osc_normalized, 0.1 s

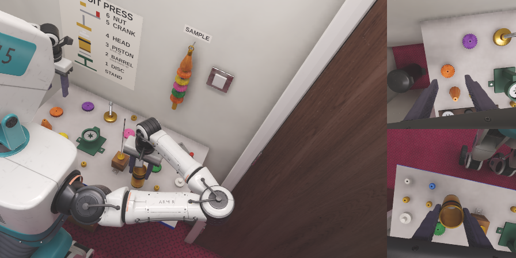R 309 -269 125, 0 0 -100, -4 100 0, 50. L 481 184 148, 0 0 -100, 1 -100 0, 62. Base. Camera -226 -420 1091, 65 3 -76, 33 -91 24

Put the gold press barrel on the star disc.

[-0.044, 0.107, 0.071, 0.000, 0.002, 0.082, 0.38, 0.000, 0.000, 0.000, 0.000, 0.000, 0.000, 0.02, 0.000, 0.000, 0.000]
